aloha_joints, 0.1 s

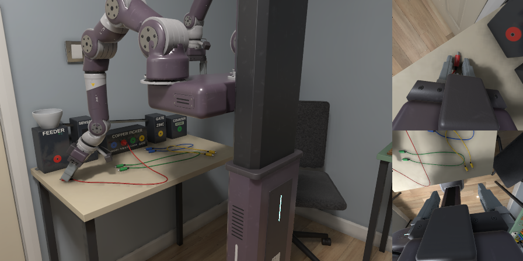R joints -6 -6 28 125 0 33 6, 311 -162 344, 0 0 -100, 0 -100 0, 94. L joints 9 59 52 68 39 -35 -1, 454 333 23, 39 42 -82, 73 -68 0, 27. Torso joints 801. Base. Camera -561 684 455, 69 -68 -26, -70 -71 0
[0.161, 1.029, 0.906, 1.194, 0.675, -0.606, -0.018, 0.28, -0.106, -0.101, 0.483, 2.188, 0.000, 0.572, 0.106, 1.00, 0.801, 0.000, 0.000, 0.000]

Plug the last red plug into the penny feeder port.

[0.164, 1.062, 0.902, 1.168, 0.666, -0.607, -0.014, 0.28, -0.107, -0.100, 0.483, 2.187, -0.001, 0.572, 0.108, 1.00, 0.801, 0.000, 0.000, 0.000]
